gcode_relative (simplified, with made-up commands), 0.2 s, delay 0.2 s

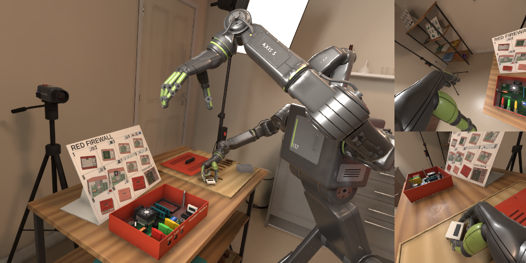R 321 -352 27, 2 71 -71, 100 -1 1, 23, tips 15 20 124, 15 73 125, 6 44 69, -10 40 61, -21 40 55. L 578 120 478, 0 0 -100, -100 0 0, 96, tips 15 12 123, 21 -106 124, 4 -106 125, -13 -107 122, -28 -104 102. Base. Camera 708 723 568, -25 -93 -25, -97 23 11

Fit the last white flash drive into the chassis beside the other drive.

T1 G91 G1 X0.2 Y-0.3 Z15.7 A0.0 B0.0 C0.0 S8.9
T1 M100 (middle) 0.0 0.0 -2.3
T1 M100 (ring) 0.1 0.5 -1.2
T1 M100 (little) 0.0 0.1 -0.9
